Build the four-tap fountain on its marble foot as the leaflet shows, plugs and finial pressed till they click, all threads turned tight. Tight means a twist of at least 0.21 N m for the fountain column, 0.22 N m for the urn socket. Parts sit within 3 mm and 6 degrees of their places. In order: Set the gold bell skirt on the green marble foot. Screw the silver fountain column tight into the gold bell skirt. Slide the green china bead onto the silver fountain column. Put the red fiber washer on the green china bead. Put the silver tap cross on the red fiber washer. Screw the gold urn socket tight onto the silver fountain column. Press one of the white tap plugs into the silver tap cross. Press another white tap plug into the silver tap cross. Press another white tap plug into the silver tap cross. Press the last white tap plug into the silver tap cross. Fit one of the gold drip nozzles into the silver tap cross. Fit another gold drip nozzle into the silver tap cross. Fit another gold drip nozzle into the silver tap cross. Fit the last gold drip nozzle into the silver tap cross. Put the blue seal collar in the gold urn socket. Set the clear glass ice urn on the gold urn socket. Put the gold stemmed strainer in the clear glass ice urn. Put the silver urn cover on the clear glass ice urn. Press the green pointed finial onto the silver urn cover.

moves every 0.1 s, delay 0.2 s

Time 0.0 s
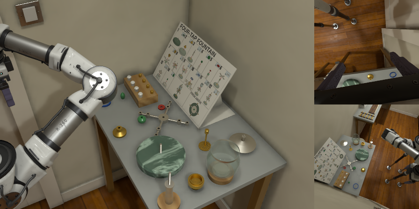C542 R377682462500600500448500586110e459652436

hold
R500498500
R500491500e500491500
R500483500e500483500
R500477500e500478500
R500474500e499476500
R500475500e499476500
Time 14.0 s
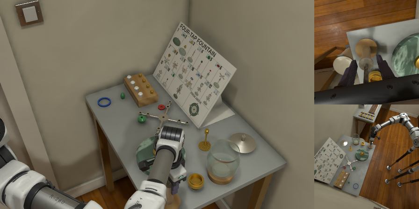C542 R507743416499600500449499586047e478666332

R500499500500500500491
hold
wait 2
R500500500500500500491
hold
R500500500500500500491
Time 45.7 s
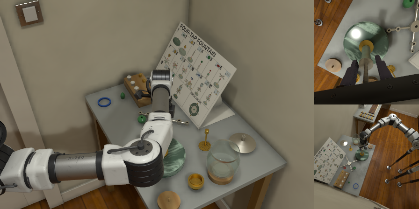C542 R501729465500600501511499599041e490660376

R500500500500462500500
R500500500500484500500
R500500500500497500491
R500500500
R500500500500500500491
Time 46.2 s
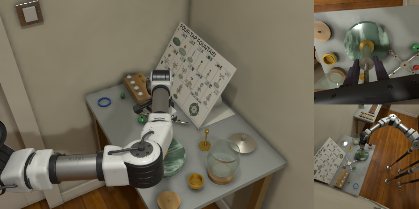C542 R501729465500600500439500579032e490661376

hold
hold
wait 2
R500500500500525500500
R500500500500549500500
R500500500500558500500
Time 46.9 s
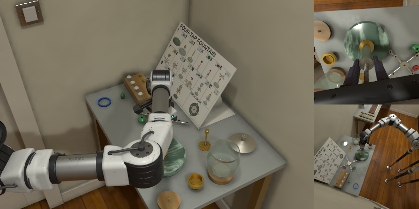C542 R501729465500600500439500579031e490661376

R500500500500559500500
R500500501500559500500
R500500501500559500500
R500500501500559500500
R500500501500559499500
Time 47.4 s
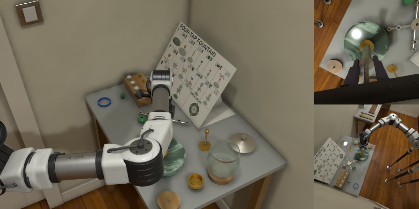C542 R501729465500600500535500594031e490659376

R500500502500559499500
R501500502501559499500
R501500502501558499500
R501500502501558499500
R501500502501559499500
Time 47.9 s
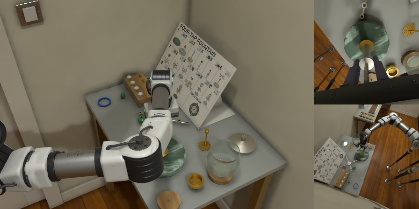C542 R500729464499600499599501512031e489656376

R502500502501559498500
R502500502500559498500
R502500502500559499500
R502500502500559499500e499495502
R503500501500559499500
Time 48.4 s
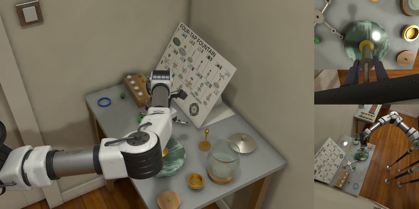C542 R500729464499600500556501417031e489653377

R503500501499559499500
R503500501499557499500
R503500501499546499500
R502500500499534499500
R502500500499525499500
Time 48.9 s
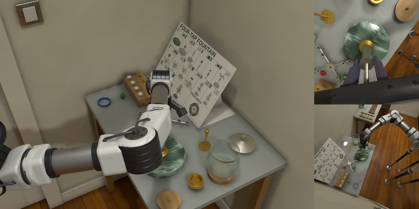C542 R500729465499600501453500412031e488650378

R502500500499520499500
R502500500500516500500
R502500500500514500500
R502500500500510500500
R502500500500507500500
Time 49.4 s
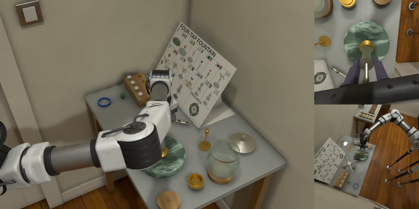C542 R500729465500600500418500442031e488648379

hold
hold
hold
R500500500500500500500
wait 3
R500500500500500500513
